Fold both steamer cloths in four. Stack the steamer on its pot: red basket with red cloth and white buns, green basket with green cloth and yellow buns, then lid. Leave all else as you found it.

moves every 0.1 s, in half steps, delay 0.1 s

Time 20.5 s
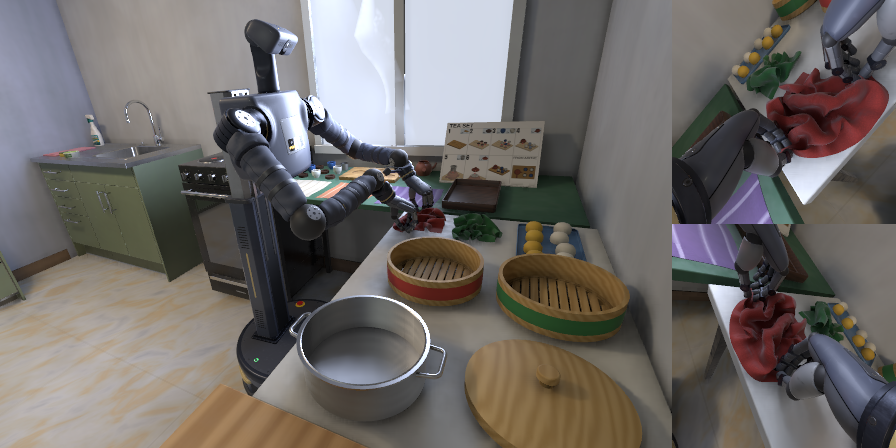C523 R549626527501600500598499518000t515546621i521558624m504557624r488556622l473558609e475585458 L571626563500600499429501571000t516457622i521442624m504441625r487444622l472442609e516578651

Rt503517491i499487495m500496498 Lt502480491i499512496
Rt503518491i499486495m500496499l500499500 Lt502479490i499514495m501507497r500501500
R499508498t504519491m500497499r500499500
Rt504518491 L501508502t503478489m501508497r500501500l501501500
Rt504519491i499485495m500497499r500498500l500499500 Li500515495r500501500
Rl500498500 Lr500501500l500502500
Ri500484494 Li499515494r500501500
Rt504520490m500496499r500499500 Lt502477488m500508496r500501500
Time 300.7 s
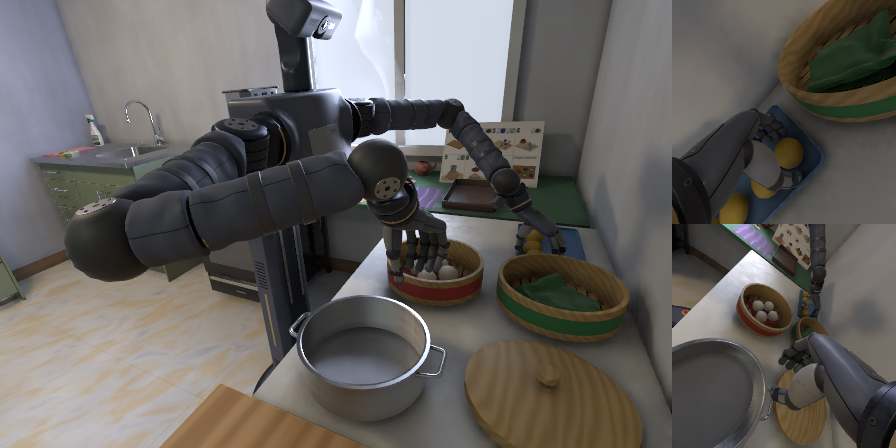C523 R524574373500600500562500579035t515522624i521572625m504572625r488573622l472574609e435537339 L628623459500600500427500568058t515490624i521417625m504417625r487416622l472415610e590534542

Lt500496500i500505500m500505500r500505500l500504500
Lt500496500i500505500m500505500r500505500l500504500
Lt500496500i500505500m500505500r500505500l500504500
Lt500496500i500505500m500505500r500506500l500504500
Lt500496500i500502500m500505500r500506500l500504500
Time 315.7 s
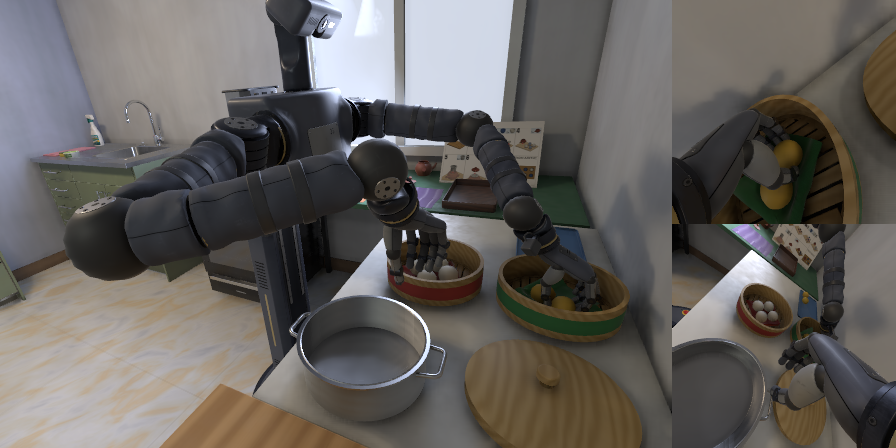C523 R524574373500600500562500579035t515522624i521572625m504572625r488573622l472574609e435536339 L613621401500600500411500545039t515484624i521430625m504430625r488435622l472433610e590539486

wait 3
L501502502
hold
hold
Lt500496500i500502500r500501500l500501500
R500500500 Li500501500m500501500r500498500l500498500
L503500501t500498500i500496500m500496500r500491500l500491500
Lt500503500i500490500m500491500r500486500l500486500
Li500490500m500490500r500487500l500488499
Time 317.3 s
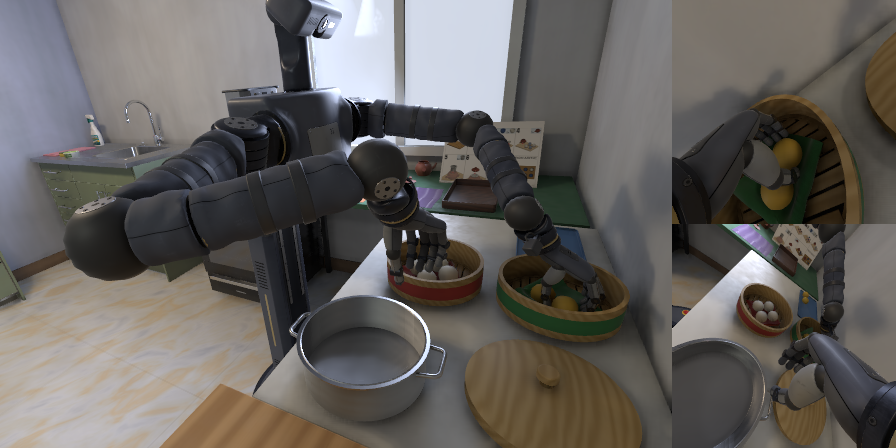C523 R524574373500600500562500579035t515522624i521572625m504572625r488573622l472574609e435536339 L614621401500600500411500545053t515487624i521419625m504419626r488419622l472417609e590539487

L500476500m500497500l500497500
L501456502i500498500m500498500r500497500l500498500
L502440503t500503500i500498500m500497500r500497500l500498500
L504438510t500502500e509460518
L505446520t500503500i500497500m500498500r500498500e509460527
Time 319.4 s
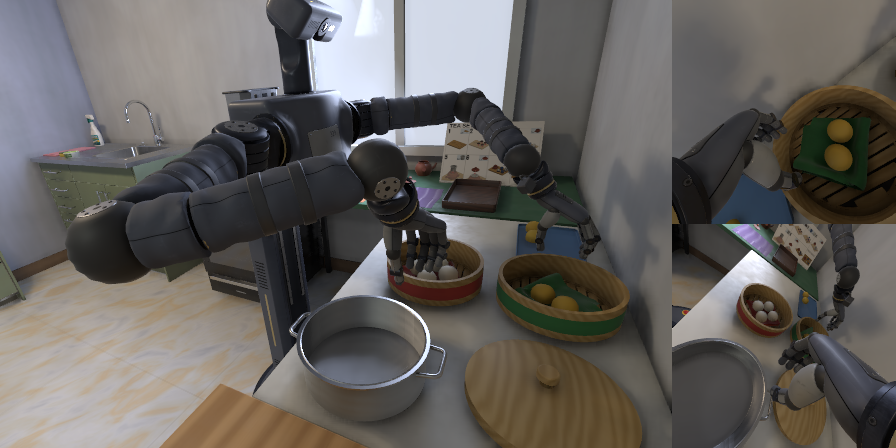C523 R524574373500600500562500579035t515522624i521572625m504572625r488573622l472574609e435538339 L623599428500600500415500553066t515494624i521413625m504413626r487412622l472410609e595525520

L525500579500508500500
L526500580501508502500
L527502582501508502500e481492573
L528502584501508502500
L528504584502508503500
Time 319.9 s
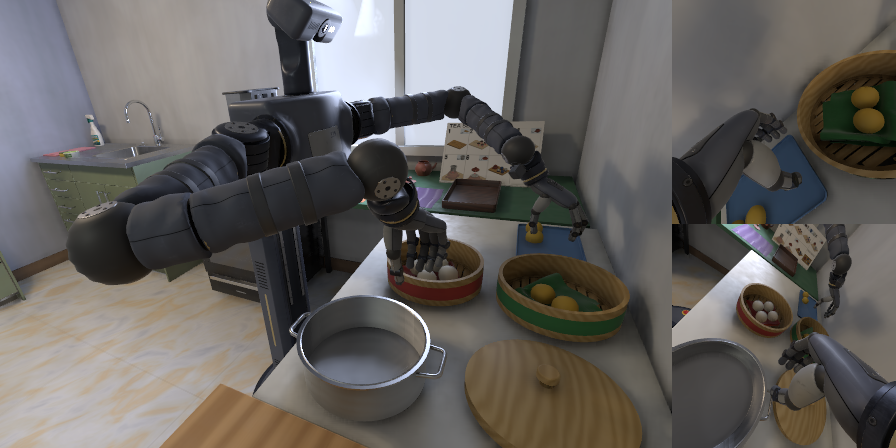C523 R524574373500600500562500579035t515522624i521572625m504572625r488573622l472574609e435538339 L629599449500600500420500559066t515494624i521413625m504413626r487412622l472410609e591525540

L528506584502508503500
L528510584504508502500
L530510583504508502500e477500547
L528512577502506503500
L528514572502506503500
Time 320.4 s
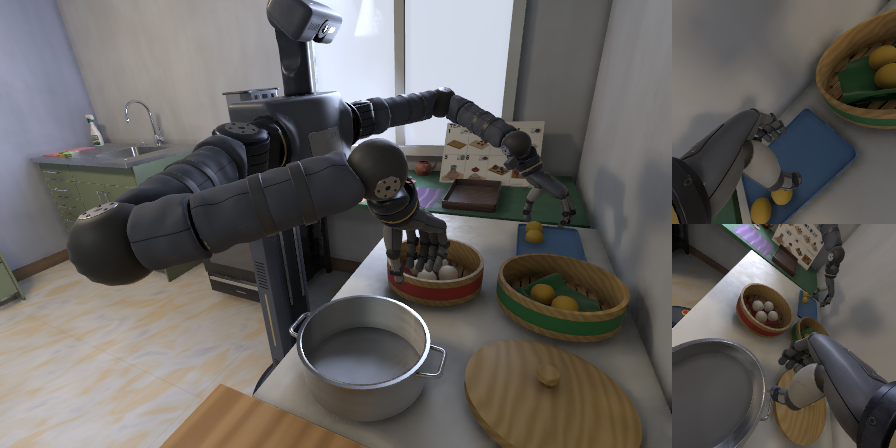C523 R524574373500600500562500579035t515522624i521572625m504572625r488573622l472574609e435537339 L637601471497600503424496565066t515494624i521413625m504413626r487412622l472410609e585526555

L525522567501508502500
L525526560500508500500
L522548552500506500500
L521566541500506500500t500499500i500501500r500501500l500501500
L512570523t500497500i499502500m500501500
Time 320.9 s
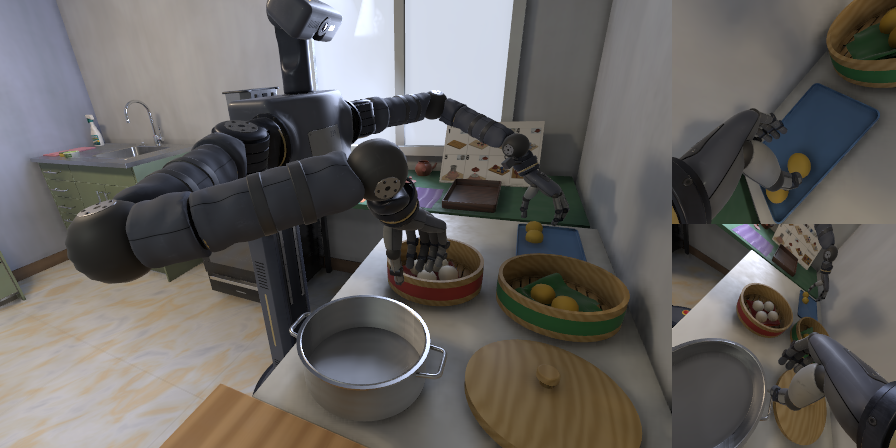C523 R524574373500600500562500579035t515522624i521572625m504572625r488573622l472574609e435537339 L643610487496600503428495570066t515494624i521413625m504413626r487412622l472410609e582530559

L505562509t500498500m500502500r500502500l500502500e514512480
L498548501t500497500l500501500e512508481
L500532500t501500500m501500500
L498518501t501500500m501500500
Lt500501500
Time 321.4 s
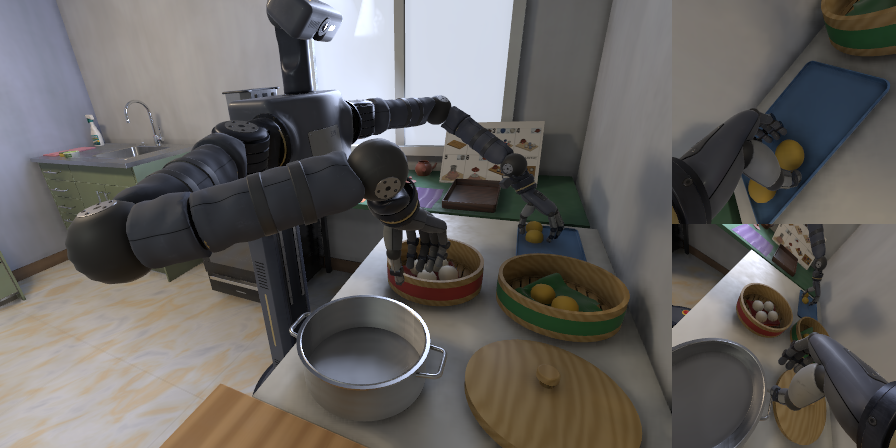C523 R524574373500600500562500579035t515522624i521572625m504572625r488573622l472574609e435537339 L645623489496600503429495571061t515491624i521415625m504415626r487414622l473413609e584533556

hold
hold
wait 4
Lt500495500i500505500m499505500r500505500l500505500
hold
Li501505500m500505500r500505500l500504500
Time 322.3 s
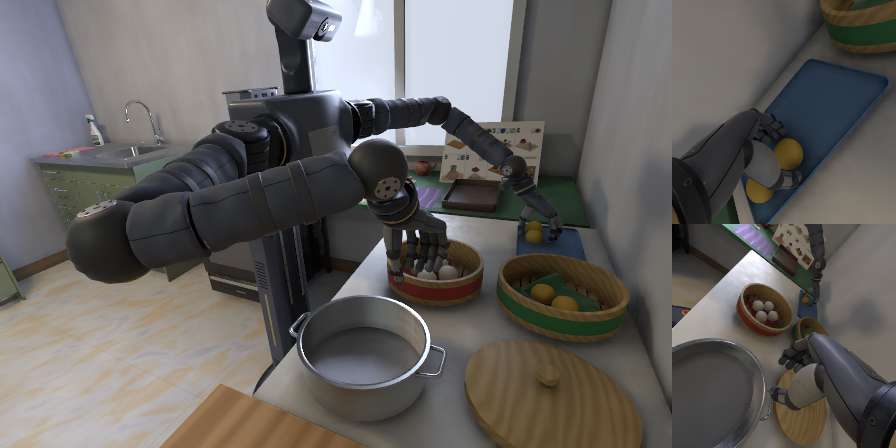C523 R524574373500600500562500579035t515522624i521572625m504572625r488573622l472574609e435537339 L644624489496600503429495571057t515489624i520417625m504417626r487417622l473416609e584533556

Lt500496500i501505500m500505500r500505500l500504500
Lt500496500i500505500m500506500r500505500l500504500
Lt500496500i500505500m500505500r500505500l500504500
Lt500496500i500505500m500506500r500505500l500504500
Lt500501500i500501500m500506500r500505500l500504500
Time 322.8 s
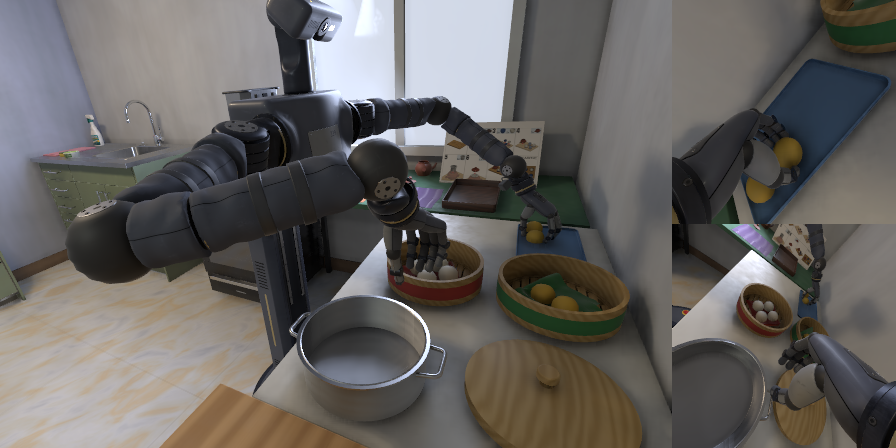C523 R524574373500600500562500579035t515522624i521572625m504572625r488573622l472574609e435537339 L644624489496600503429495571045t515484625i521424625m504425626r488424622l473422609e584533556

Lt500499500i500501500m500501500r500506500l500506500
Lt500496499
Lm500499499
Lt500495499i500502499m500501499r500502500l500502500
Lt500497500m500502499
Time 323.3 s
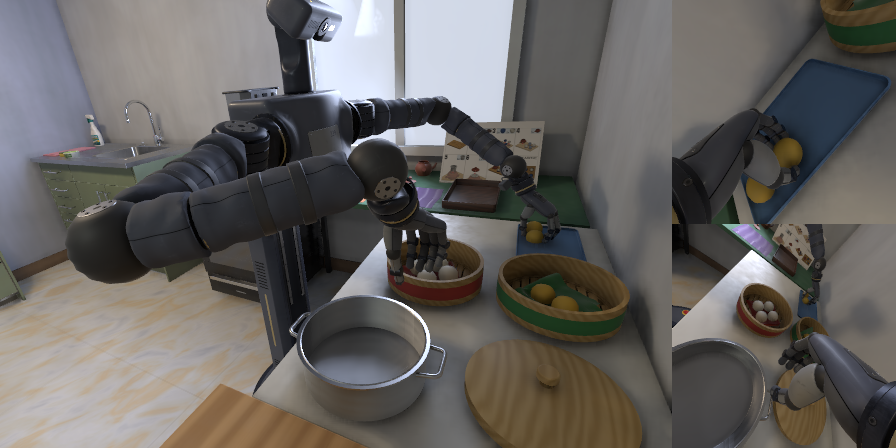C523 R524574373500600500562500579035t515522624i521572625m504572625r488573622l472574609e435537339 L644624489496600503429495571043t515484624i521425626m504426626r488431622l473429609e584533556

Li500503500
hold
L498492501
L498480501
L498466501
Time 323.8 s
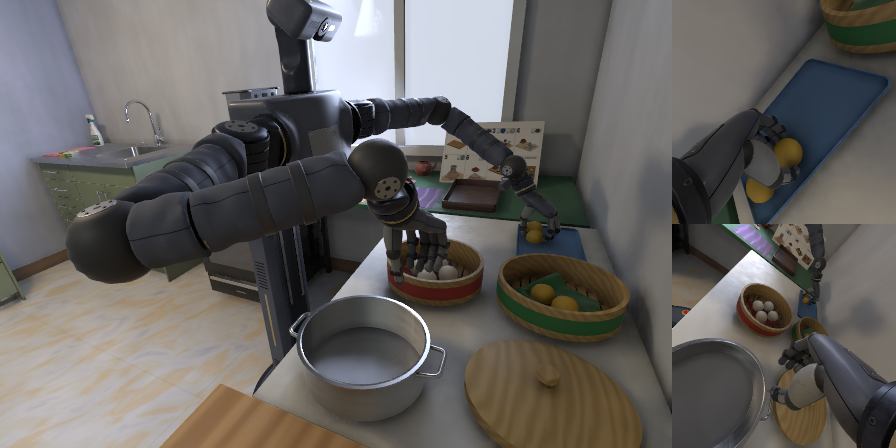C523 R524574373500600500562500579035t515522624i521572625m504572625r488573622l472574609e435537339 L644623489496600503429495571042t515484624i521426626m504427625r488432622l472430609e583532557

L497452499
L494440490
L491430473500502500500
L486436457499502498500
L482448443499502498500
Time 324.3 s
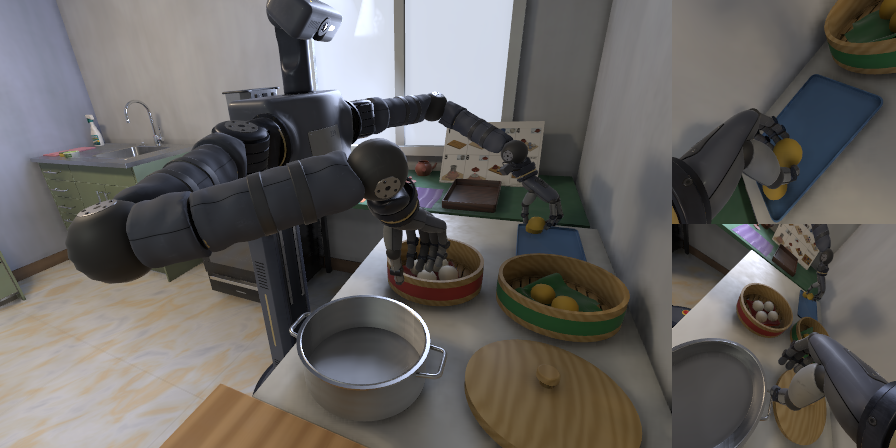C523 R524574373500600500562500579035t515522624i521572625m504572625r488573622l472574609e435537339 L643608486497600503430495571042t515483624i521426626m504427625r488432622l472430609e582528560

L480464437499504498500e514484477
L479478435499504498500t500496499l500501500e517482471
L480488433499504498500
L479490428
L476492423497504499500
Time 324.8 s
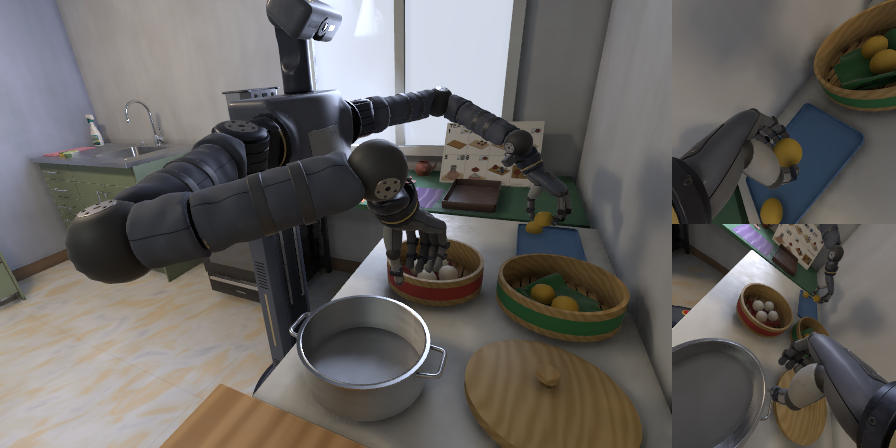C523 R524574373500600500562500579035t515522624i521572625m504572625r488573622l472574609e435537339 L638601469499600502432498573041t515483624i521426626m504427625r488432622l472430609e586525551

L475494421497504499500
L476496419499504498500
L476496419498504497500
L474498420499504498500e518492442
L474498422500504500500
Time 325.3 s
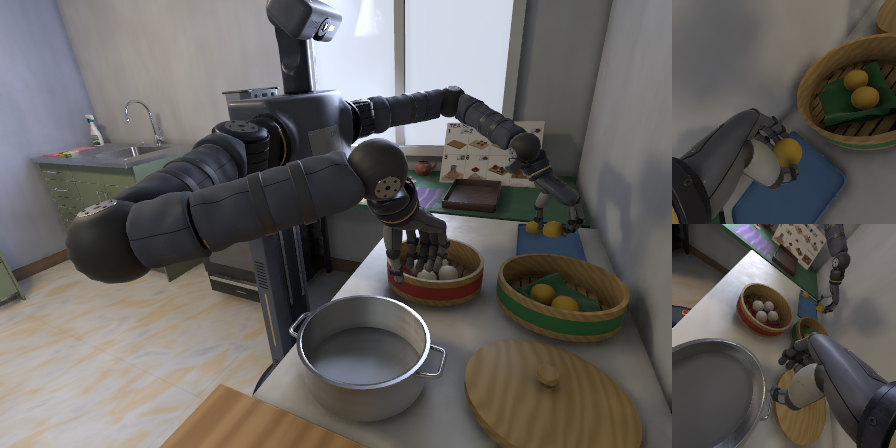C523 R524574373500600500562500579035t515522624i521572625m504572625r488573622l472574609e435538339 L631600448500600501434500575041t515482624i521426626m504427625r488432622l472430609e592525537

L475500421500506500500
L473506418497506499500
L471514422
L474518431500502500500e507506435
L482534448500502500500
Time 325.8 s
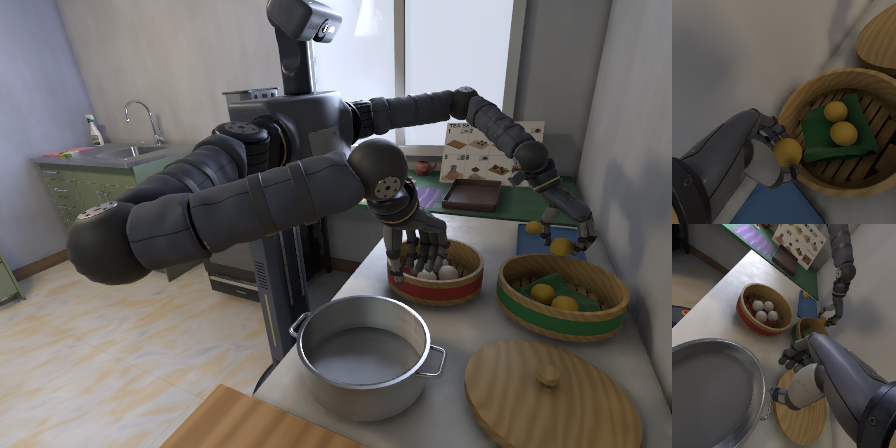C523 R524574373500600500562500579035t515522624i521572625m504572625r488573622l472574609e435538339 L624602427500600500437500578041t515482624i521426626m504427625r488432622l472431609e595526519

L492554465
L496568482
L499566494
L499554498
L498540501
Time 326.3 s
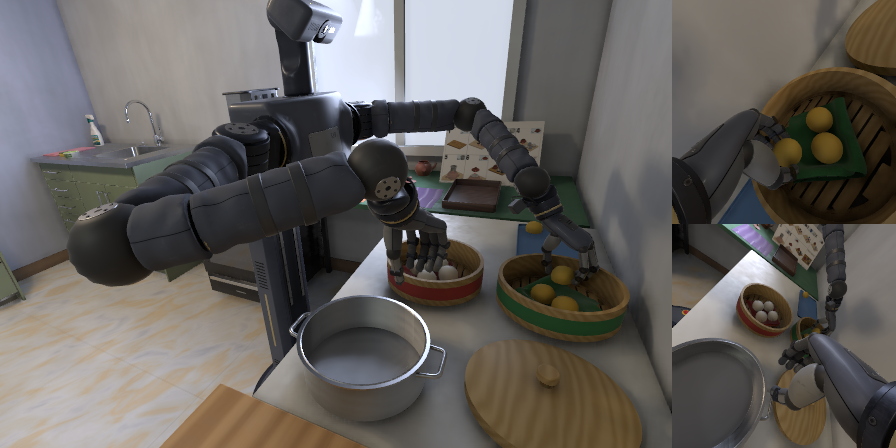C523 R524574373500600500562500579035t515522624i521572625m504572625r488573622l472574609e435538339 L622617420500600500438500578041t515482624i521426626m504427625r488432622l472431609e595535511

L498524501
hold
hold
hold
hold
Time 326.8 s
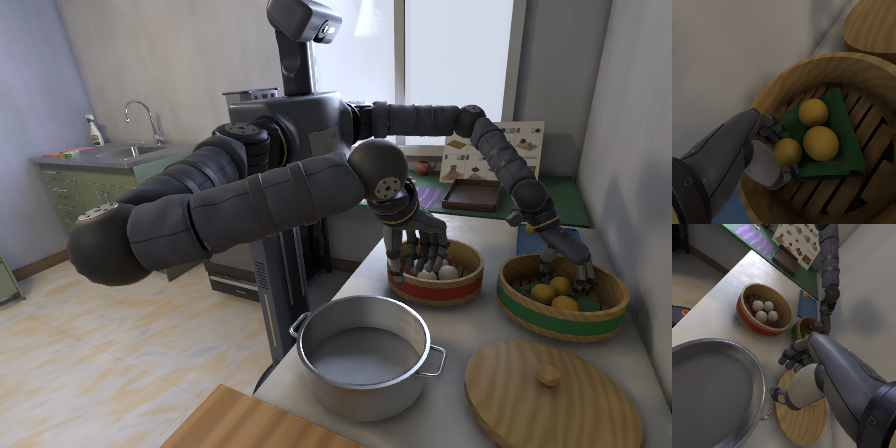C523 R524574373500600500562500579035t515522624i521572625m504572625r488573622l472574609e435538339 L622621420500600500438500578041t515482624i521426626m504427625r488432622l472431609e595537511

hold
hold
L502500499
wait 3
L500498500
Lt500498500r500499500l500499500
Lt500500501i500499500m500498501r500495500l500495500
Lt500503501i500496500m500495501r500490500l500490500
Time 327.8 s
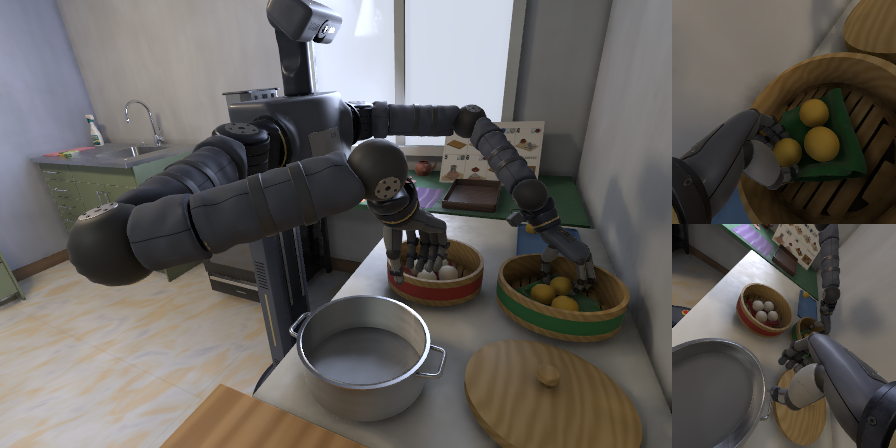C523 R524574373500600500562500579035t515522624i521572625m504572625r488573622l472574609e435538339 L622621420500600500438500578041t515482624i521426626m504427625r488432622l472430609e595537511

Li500495500m500494500r500490500l500490500
Lt500503500r500493500l500493500
hold
Lt500501500
hold
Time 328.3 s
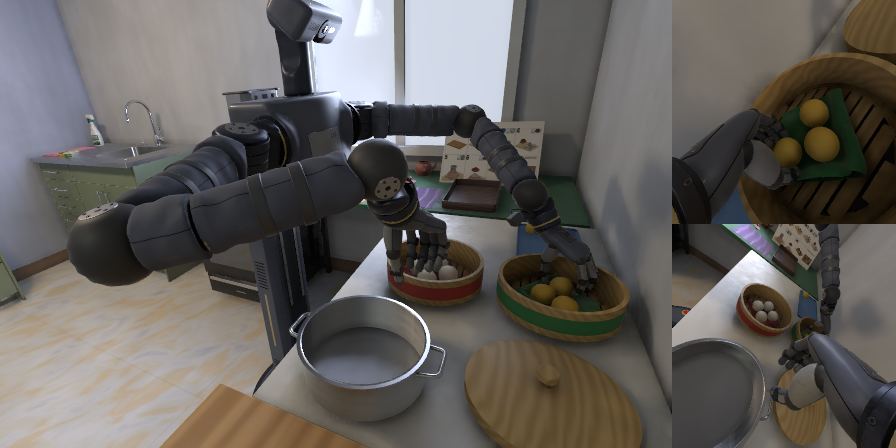C523 R524574373500600500562500579035t515522624i521572625m504572625r488573622l472574609e435538339 L622621420500600500438500578050t515486625i521421626m504421625r487421622l472419610e595537511

L501496502t500504500i500495500m500496500r500495500l500495500
L501490502
L500474500t500504500m500496500
L500452500i500498500
L501438502t500503500i500498500m500497500r500498500l500498500
L502438508
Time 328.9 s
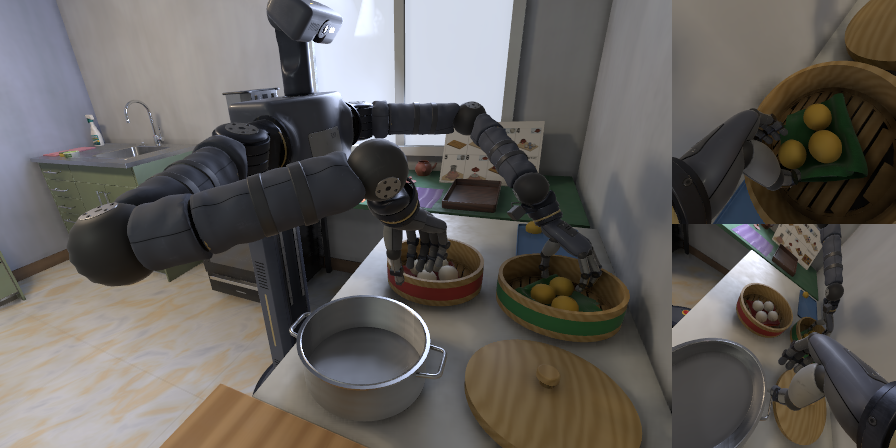C523 R524574373500600500562500579035t515522624i521572625m504572625r488573622l472574609e435538339 L622613420500600500438500578059t515490625i521416626m504416625r487416622l472413610e596533513

Re500502500 L503446512t500503500i500498500m500497500r500497500l500498500e500466519
L504454518e498468524
L503464520i500498500
L502474518
L502484511
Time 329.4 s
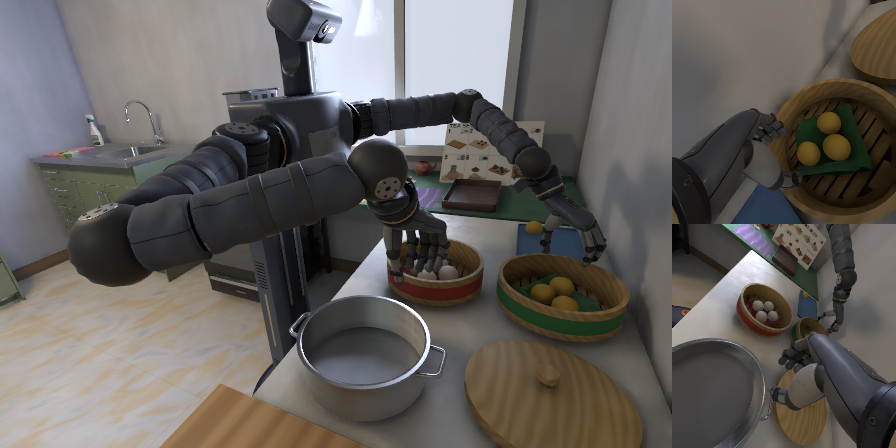C523 R524574373500600500562500579035t515522624i521572625m504572625r488573622l472574609e435538339 L623601424500600500438500578065t515493625i521413626m504413625r487413622l472412610e595526519

Ll500498499
hold
L500500500
hold
L502500508
L506500517
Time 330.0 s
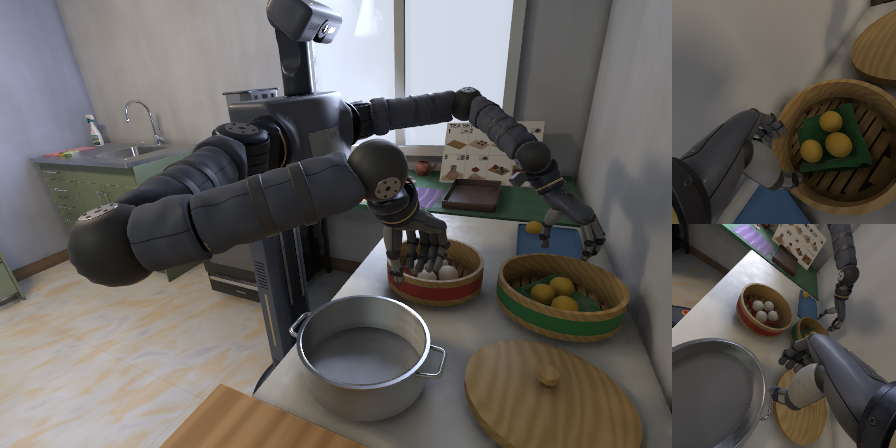C523 R524574373500600500562500579035t515522624i521572625m504572625r488573622l472574609e435538339 L623600425500600500438500579065t515493625i521413626m504413625r487413622l473413610e595526520

L511498533500496500500
L513496548500494500500
L520496563500494500500
L523498573500492500500e488492557
L525498579500492500500
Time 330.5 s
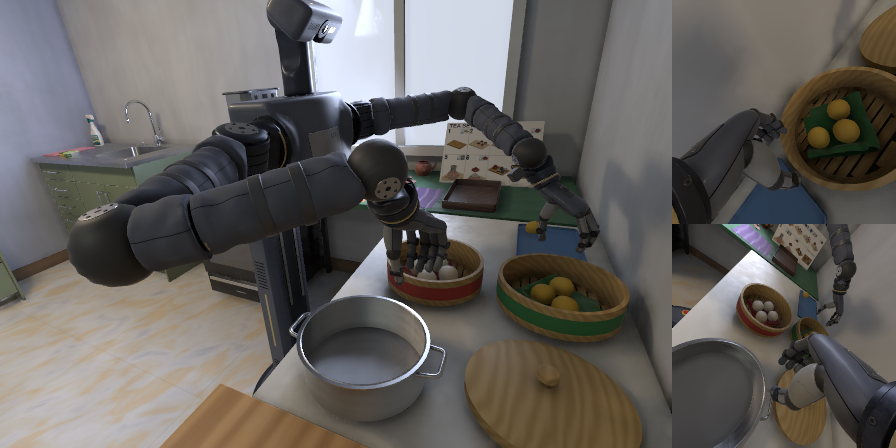C523 R524574373500600500562500579035t515522624i521572625m504572625r488573622l472574609e435539339 L627599437500600500435500576066t515493625i521413626m504413625r487413622l473413610e593525532

L526498580502492499500
L527498579501492502500
L527500579501492502500
L527500579500492500500e479502553
L527502582502492499500e476498552
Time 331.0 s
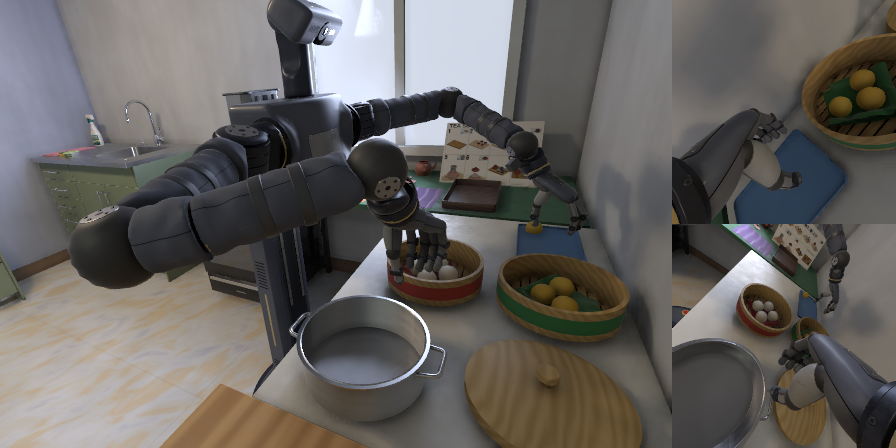C523 R524574373500600500562500579035t515522624i521572625m504572625r488573622l472574609e435539339 L634599458500600500429500571066t515493625i521413626m504413625r487413622l473413610e588526548

L528504584503492501500
L529506585501490502500
L529506585501490502500
L529510585501492502500
L528512581501494502500
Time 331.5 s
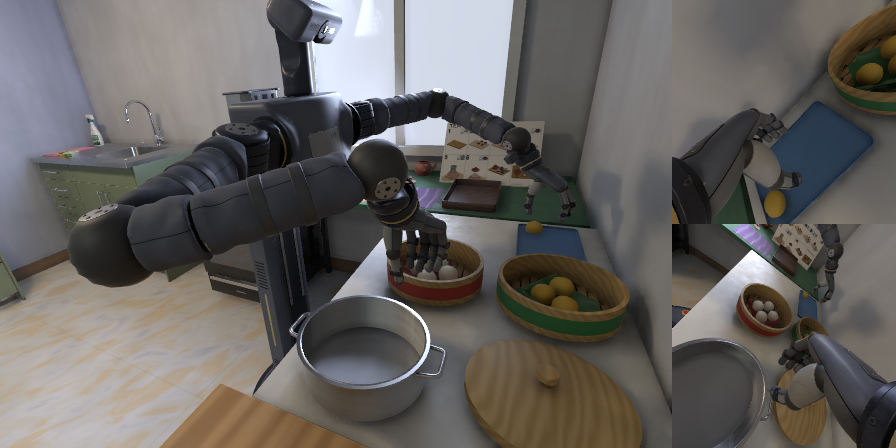C523 R524574373500600500562500579035t515522624i521572625m504572625r488573622l472574609e435539339 L642600480499600501424499565066t515493625i521413626m504413625r487413622l473413610e581528561

L527514575500494500500
L527516568
L527520563502498499500e488502512
L526536557503502501500
L522556547500504500500
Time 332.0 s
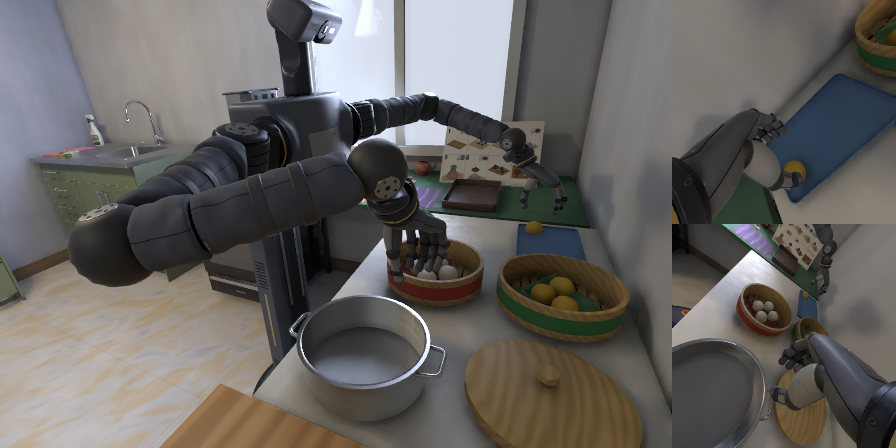C523 R524574373500600500562500579035t515522624i521572625m504572625r488573622l472574609e435538339 L649605499499600502422498562066t515493625i521413626m504413625r487413622l473413610e577529566

L515570536500504500500t500498500m500501500r500501500l499498499
L509566518i500501500
L502554503t500499500i499500500r500502500l499499499
L499542498t500498500i500501500
L500526500t500499500
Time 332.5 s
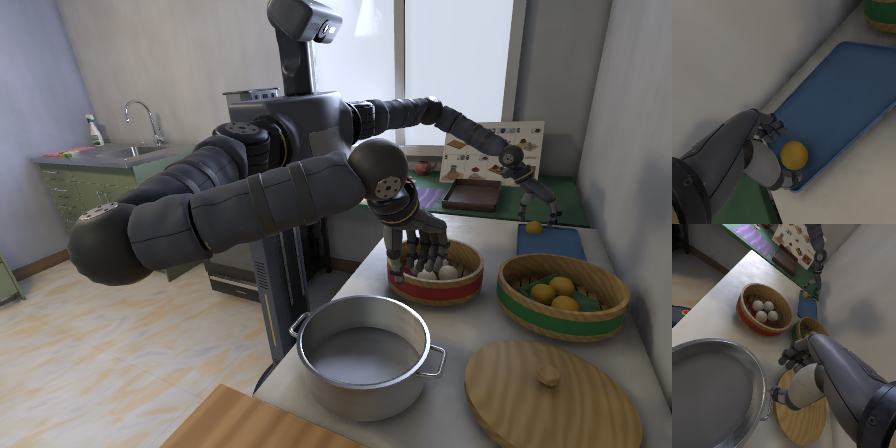C523 R524574373500600500562500579035t515522624i521572625m504572625r488573622l472574609e435538339 L652621505499600502423498564064t515492625i521413626m504414625r487414622l473416611e580534562

L500510500t500498500i500501500m500501500
L500502500t500500499i500502500
Lt500498500i500501500
Lt500501500
Lt500495500i500504500m500505500r500505500l500498499
Ll500498499
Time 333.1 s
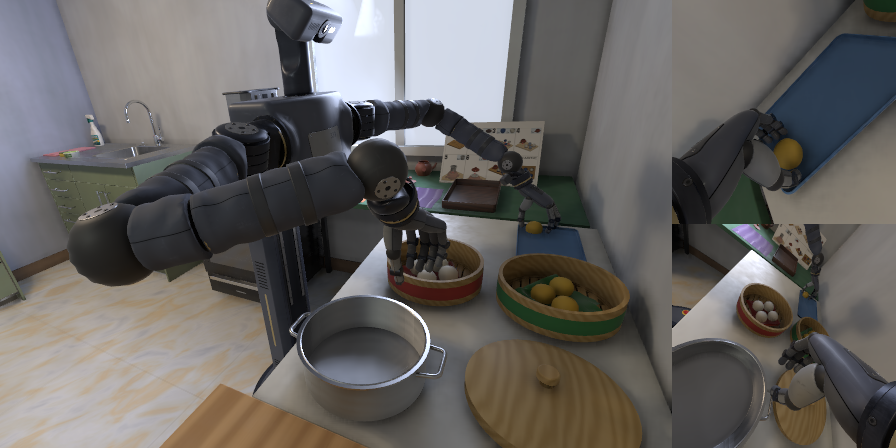C523 R524574373500600500562500579035t515522624i521572625m504572625r488573622l472574609e435538339 L652623505499600502423498564061t515490624i521415626m504415625r487415622l473416611e580534562

Lt500495500i500504500m500505500r500505500l499498498
Lt500496500i500505500m500505500r500505500l499497498
Lt500496500i500505500m500505500r500505500
Lt500496500i500505500m500505500r500505500l500503499
Lt500496500i500506500m500505500r500505500l500505500
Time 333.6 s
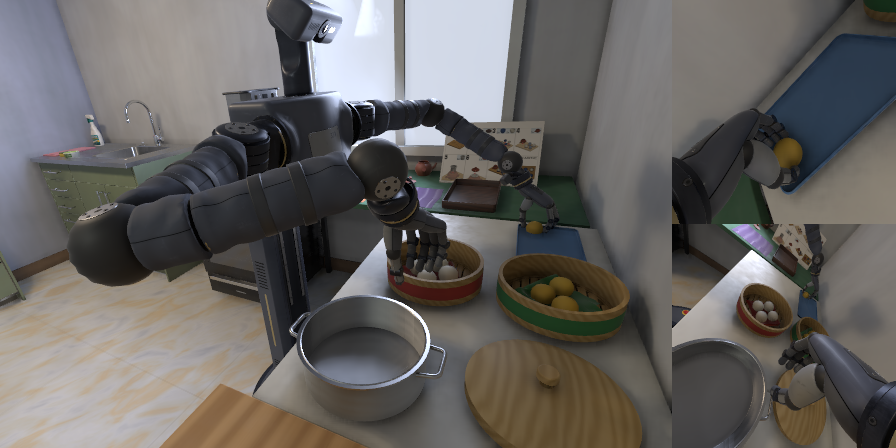C523 R524574373500600500562500579035t515522624i521572625m504572625r488573622l472574609e435538339 L652623505499600502423498564045t515483624i521423626m504423625r487423622l473415609e580534562

Lt500501500i500506500m500501500r500505500l500506500
Lt500498500i500502500r500505500l500510500
Lr500503500l500508500
Lt500495500m500501500r500502500l500506500
hold
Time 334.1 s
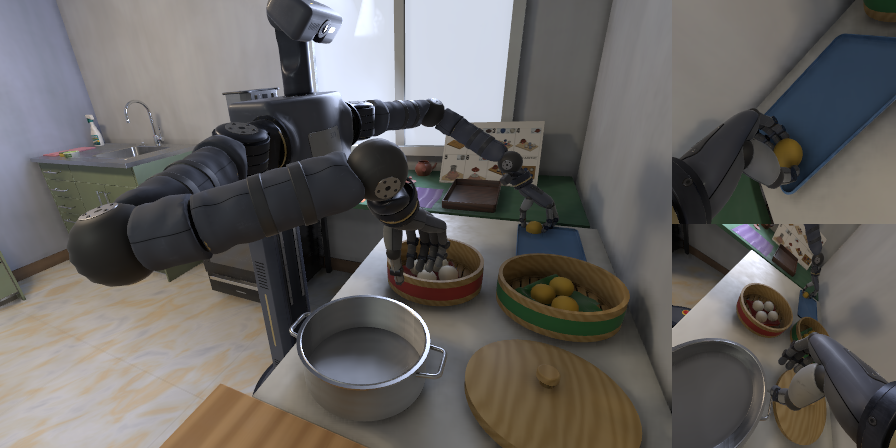C523 R524574373500600500562500579035t515522624i521572625m504572625r488573622l472574609e435538339 L652623505499600502423498564043t515483625i521425626m504425625r488430622l473427609e580534562

Li500502499m500502499r500501500l500502500
Lr500501500
Lm500502500
L498494501
L498482501
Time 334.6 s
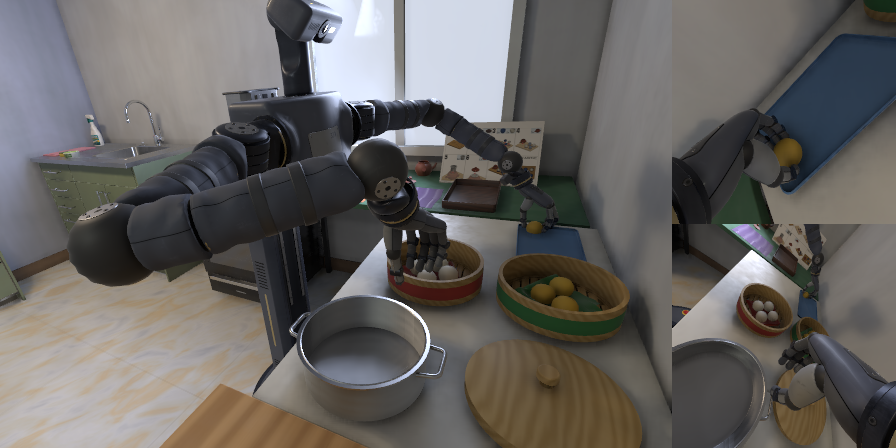C523 R524574373500600500562500579035t515522624i521572625m504572625r488573622l472574609e435538339 L652623505499600502423498564042t515482625i521426625m504426625r488431622l473430609e580534562

L498466501
L497452499
L495440489e491480515
L490434469497498499500e495480510
L484438451497496499500e497482499
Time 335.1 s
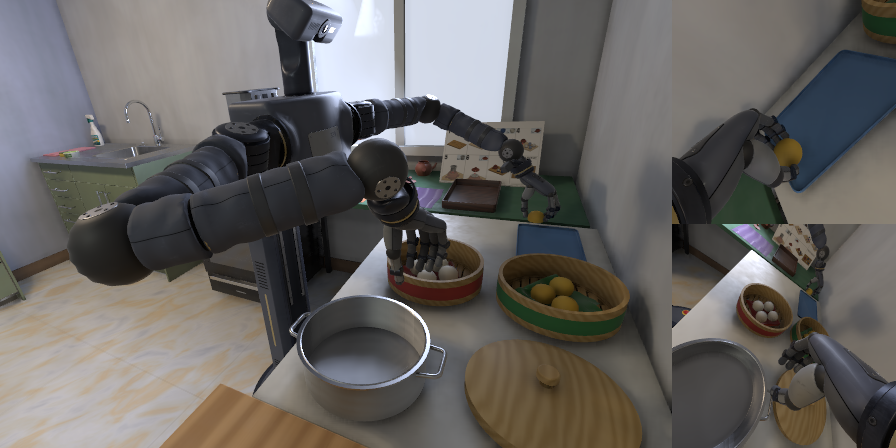C523 R524574373500600500562500579035t515522624i521572625m504572625r488573622l472574609e435538339 L651610502499600501423499563041t515482625i521426625m504426626r488431622l473430609e577530565

L481450439499496498500e505484492
L481466434499496498500
L481480434497494499500t501496499i500502500r500501500l500501500
L480488433496494498500
L481492430498494497500
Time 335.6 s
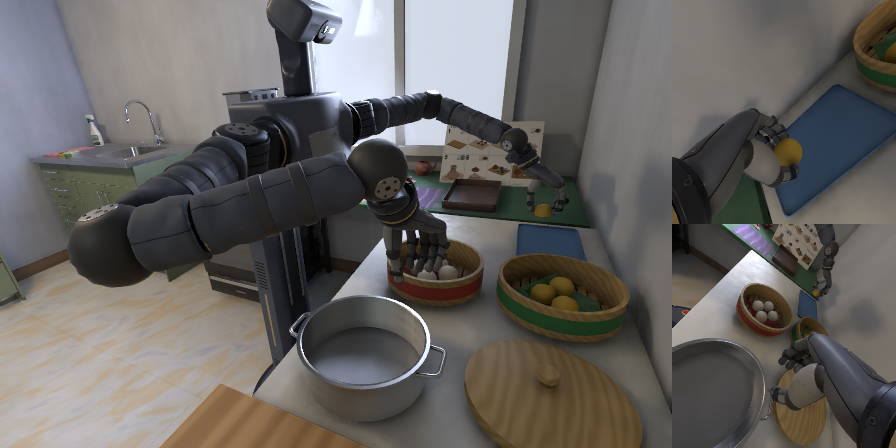C523 R524574373500600500562500579035t515522624i521572625m504572625r488573622l472574609e435539339 L646601485501600499420501560041t516481624i521426625m504426626r488432622l472430609e580528561

L480492425498494497500
L480492421498494497500
L477494420498494497500e528490450
L479494419498494497500e529494445
L478494418498494497500e526498447
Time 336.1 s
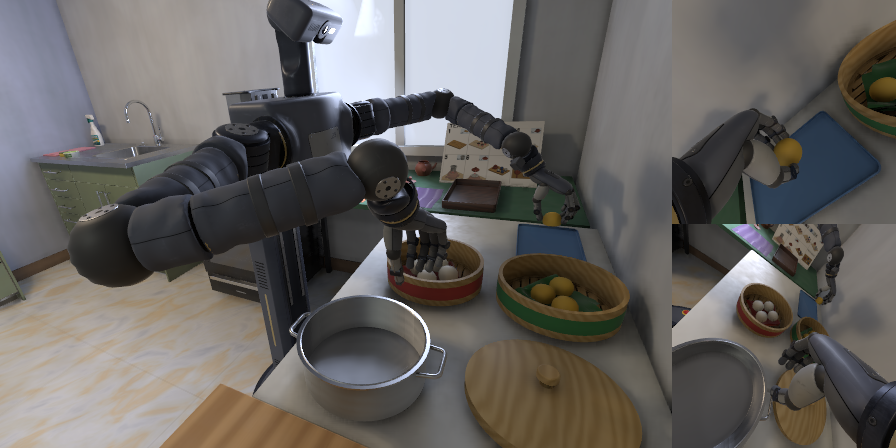C523 R524574373500600500562500579035t515522624i521572625m504572625r488573622l472574609e435538339 L641599465504600497417505555040t516481624i521426625m504426626r488432622l472430609e587526550

L476498419496492498500e527500437
L476498419498492497500e524500436
L479496419498494497500
L477498420499494498500
L477498420499494498500
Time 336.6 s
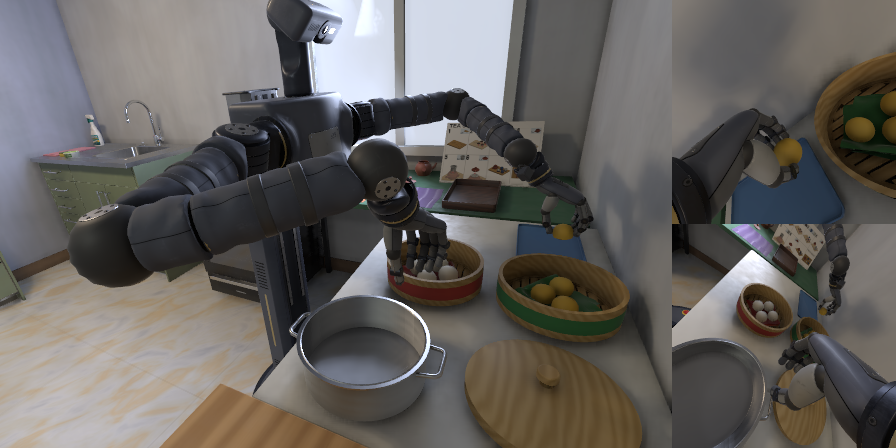C523 R524574373500600500562500579035t515522624i521572625m504572625r488573622l472574609e435539339 L635599443507600496413508549040t516481624i521426625m504426626r488432622l472430609e593527533

L476502419498494497500
L474504415498494497500e510504421
L473508413498494497500e507504411
L473508413500494496500
L476514423500494496500
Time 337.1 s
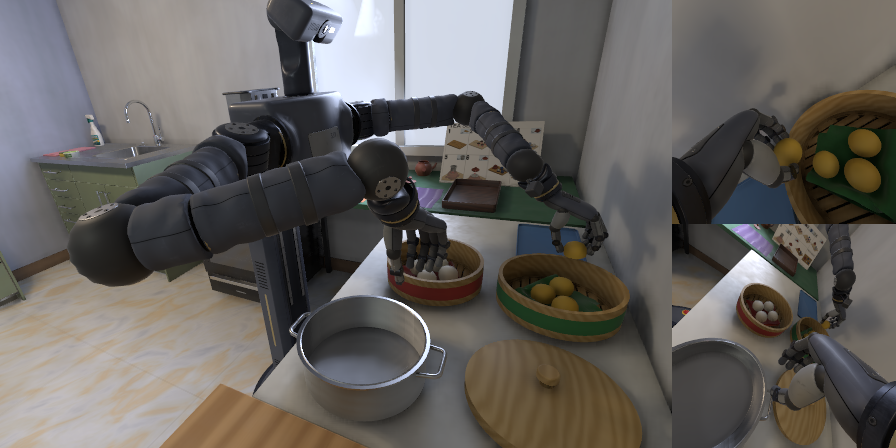C523 R524574373500600500562500579035t515522624i521572625m504572625r488573622l472574609e435539339 L628601420510599495411511544040t516481624i521426625m504426626r488432622l472430609e596529511

L484516435
L494532452499498498500
L502552466e492530456
L505566478t499497500i500503500m500502499e491536463
L503566489e493536476
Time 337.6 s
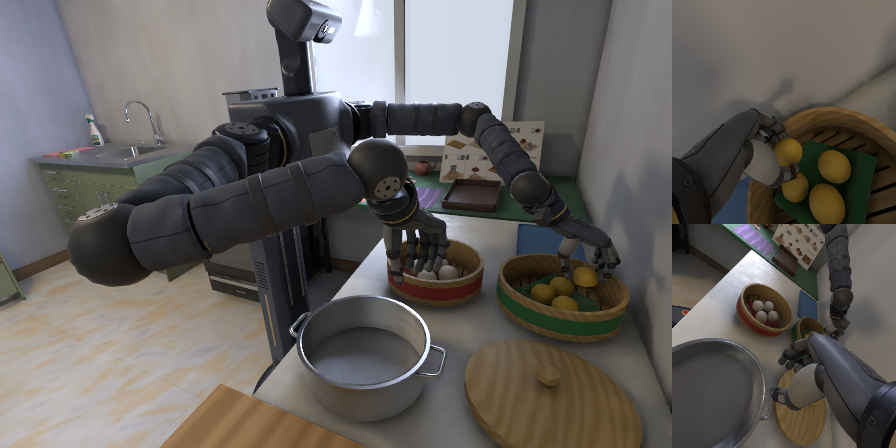C523 R524574373500600500562500579035t515522624i521572625m504572625r488573622l472574609e435538339 L626611408511599495410512542040t516481624i521426625m504426625r488432622l472430609e594536497

L501556497
L500538500
L498524501
hold
hold
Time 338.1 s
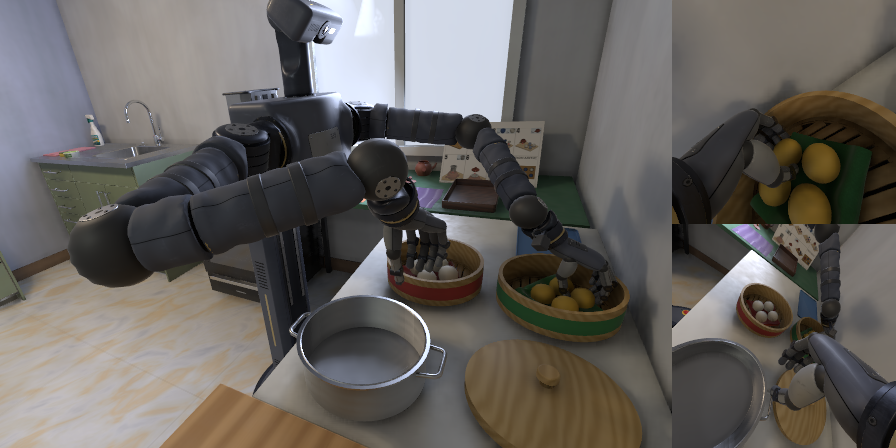C523 R524574373500600500562500579035t515522624i521572625m504572625r488573622l472574609e435539339 L626620408511599495410512542039t515481624i521427626m504427625r488432622l472430609e593542495

hold
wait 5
Lt502497500
hold
hold
hold
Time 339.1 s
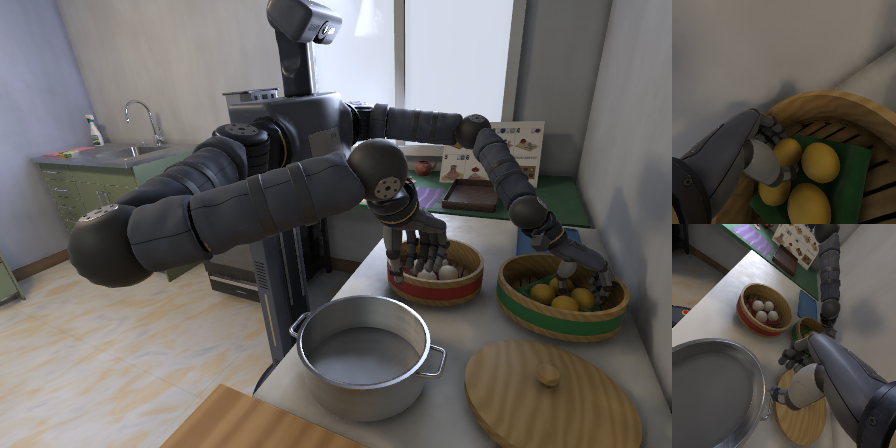C523 R524574373500600500562500579035t515522624i521572625m504572625r488573622l472574609e435539339 L626620408511599495410512542039t516481625i521427626m504427625r488432622l472430609e593542495

hold
L501502502
hold
L501504502t499497499
Lt500499500i500501500m500501500
L502502499t500501500i500499500m500499500
